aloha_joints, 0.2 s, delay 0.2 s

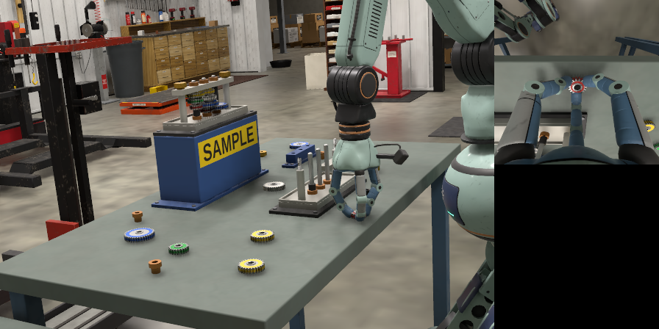R joints -35 23 133 -15 18 12, 269 204 14, 0 0 -100, 80 59 0, 19, tips 0 -17 146, 16 10 145, -15 8 146. Torso joints 272. Base. Camera 314 1521 438, 12 -96 -23, -99 -11 -8
[-0.606, 0.403, 2.317, -0.263, 0.315, 0.215, 0.14, 0.000, -0.017, 0.146, 0.016, 0.010, 0.145, -0.015, 0.008, 0.146, 0.272, 0.000, 0.000, 0.000]

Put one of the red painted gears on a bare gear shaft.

[-0.562, 0.302, 2.318, -0.190, 0.408, 0.096, 0.03, 0.000, -0.002, 0.139, -0.002, -0.001, 0.136, 0.004, -0.003, 0.134, 0.272, 0.000, 0.000, 0.000]
